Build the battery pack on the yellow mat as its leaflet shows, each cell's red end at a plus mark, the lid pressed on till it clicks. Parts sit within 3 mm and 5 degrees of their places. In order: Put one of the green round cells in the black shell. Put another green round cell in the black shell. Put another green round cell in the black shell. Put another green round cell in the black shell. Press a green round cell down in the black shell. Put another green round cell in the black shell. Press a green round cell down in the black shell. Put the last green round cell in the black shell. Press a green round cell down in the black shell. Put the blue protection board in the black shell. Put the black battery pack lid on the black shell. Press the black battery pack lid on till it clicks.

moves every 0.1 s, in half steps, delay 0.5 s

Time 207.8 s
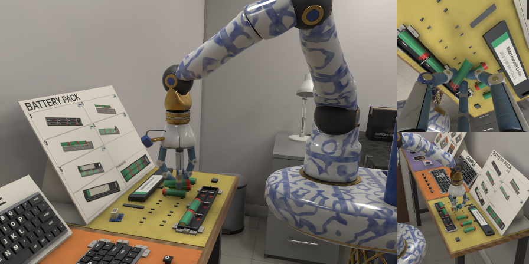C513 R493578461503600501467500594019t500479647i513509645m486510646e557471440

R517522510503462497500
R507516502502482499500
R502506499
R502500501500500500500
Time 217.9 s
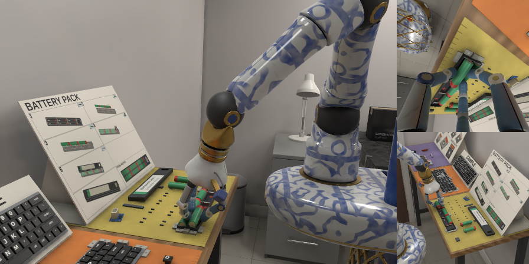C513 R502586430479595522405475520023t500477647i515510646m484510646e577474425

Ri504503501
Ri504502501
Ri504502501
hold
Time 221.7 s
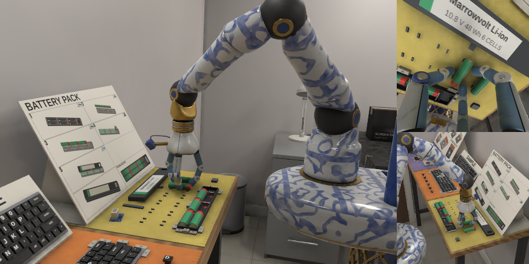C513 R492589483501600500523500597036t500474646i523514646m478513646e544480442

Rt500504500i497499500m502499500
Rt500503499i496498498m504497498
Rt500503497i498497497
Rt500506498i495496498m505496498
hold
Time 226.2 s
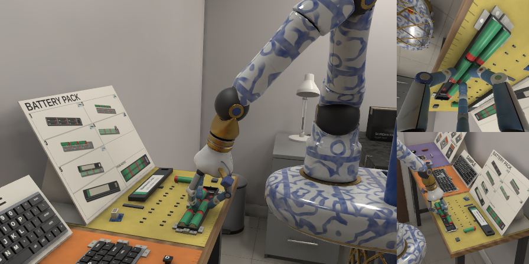C513 R506586447479596520405475520032t500475646i520512646m479512646e577468434

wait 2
Ri503501501
hold
R500488500
R500470500t500498500i505502501m498501500
R496466509500492500500i502502500
R494476523499480496500
R485486548496456493500i499500499
R480492575494432487500
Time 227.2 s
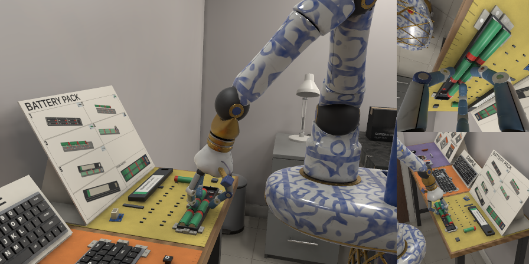C513 R506585447479596520405475520035t500474646i523513647m478513646e577467434

R475494593494416485500
R472496596495410483500
R470498596499408482500e446504564
R468500599501408483500e440514544
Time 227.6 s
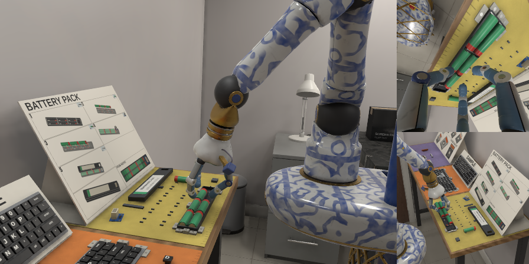C513 R505580452478596515403477504040t500472646i525514647m476514647e576462444

R470504596506408484500
R472510591508410485500
R477516573507428488500
R486520552506450492500
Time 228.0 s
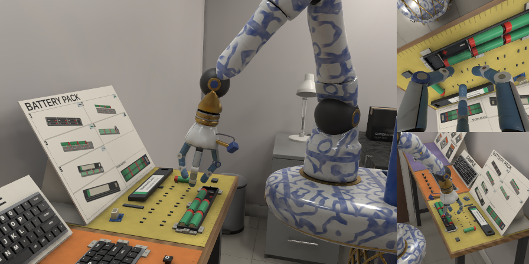C513 R499579471486599499417488445039t500472646i524514646m476514647e565459464

R493516527505474496500
R496506509502490499500
hold
hold
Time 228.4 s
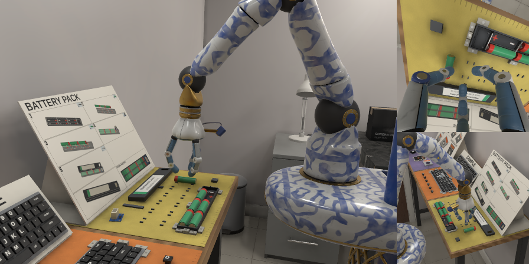C513 R494581490499600498465498406039t500472646i524514646m476514647e552464472

R500512500
R501524502502500501500
R501528502
R500524500t500502500i498499500m502499500
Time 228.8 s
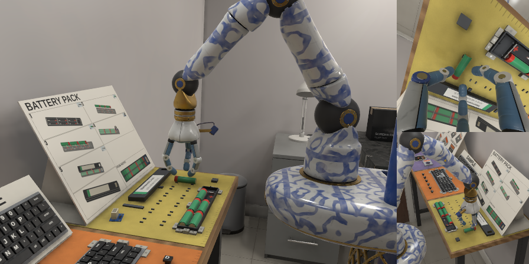C513 R493583494500600499477500403039t500472646i524514646m476514647e549465473

R500518500m503498499
R500510500t500504499i495497498m506497498
R501504502t500499500i500500501m501500500
Rt500503499i496498499m504498499
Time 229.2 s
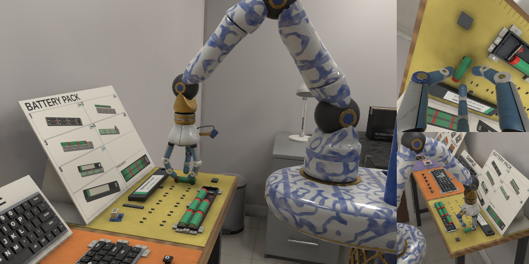C513 R493587494500600501477500403039t500472646i524514646m476514647e547467473

R500500500t500499501i501501501m498501501
Rt500502500i497498499m502499500
Rt500500501i500500501m500500501
Rt500506501i495497501m505497501
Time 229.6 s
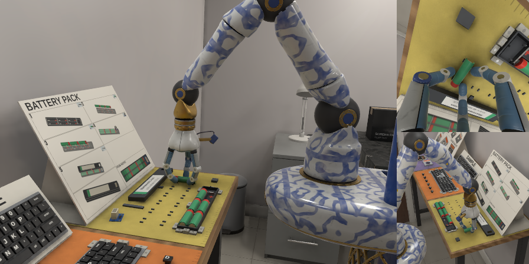C513 R493590494500600501477500403032t500475646i521512645m480512645e545468473

Rt500510501i492495501m507496501
Rt500503499i496498499m504497499
Rt500503497i496497497m505497497
Rt500503497m503496497
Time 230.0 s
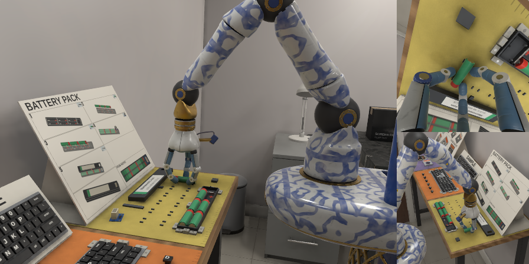C513 R493590494500600501477500403030t500476646i520512646m481511646e545468473

Rt500509497i495495498m505495498
Rt500509498
hold
hold
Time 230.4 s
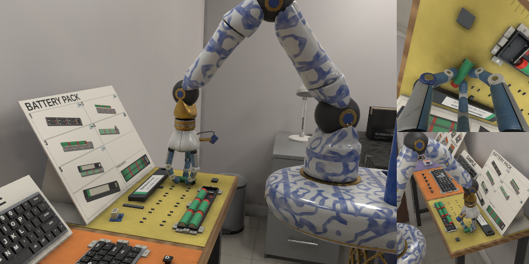C513 R493590494500600501477501403022t500479647i515510646m485510646e545468473

R500478500i498495498m503494498
R500456500
R503452497498506501500
R507460488497518503500
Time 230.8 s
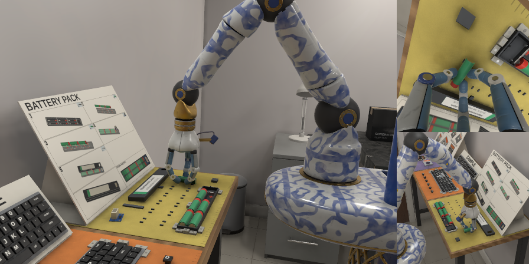C513 R493590494500600501477500403020t500480647i514510646m487509646e545468473

R517472472494544508500i499495499m502494498
R529480456493568512500
R536488446494586516500i495496498m505496497e561474472
R539494441495594518500e566476468
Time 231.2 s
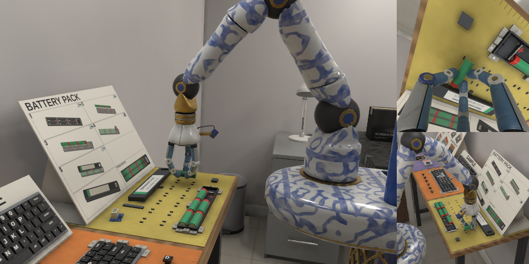C513 R493583494499600500475500403019t500479647i514509646m487509646e550465473

R540498436497596520500
R540500436501596518500
R538506437505594517500
R535510440506588515500
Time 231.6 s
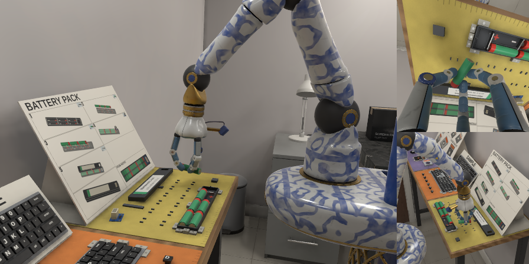C513 R498578485490599499435492424019t500479647i514509646m487509646e561459470

R526514453508568512500
R516518468507546508500
R508514485503522503500
hold
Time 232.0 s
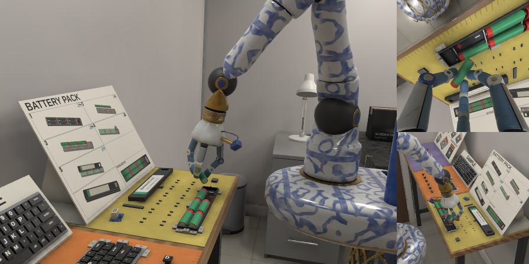C513 R506579472479597511403481484017t500480647i512510646m489510645e573457460

R502500499500500500500
hold
hold
R502508499496502501500
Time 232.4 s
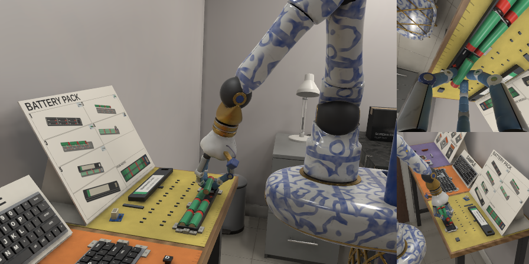C513 R510582465479595523405474518017t500480647i511510646m489510645e577461444

R502516499492502500500
R502516499
R500514500
R499508498
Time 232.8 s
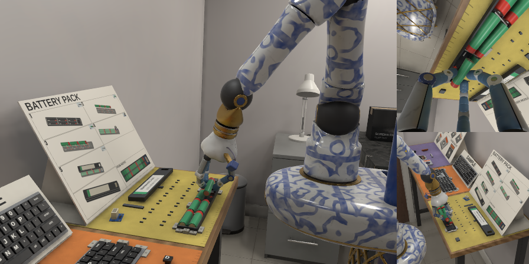C513 R510582465479595523405474518017t500480647i511510646m489510645e577462444

R499504498498500501500
R499502496
R499500496t500507497i498496498
Rt500504498i501498499m499497500
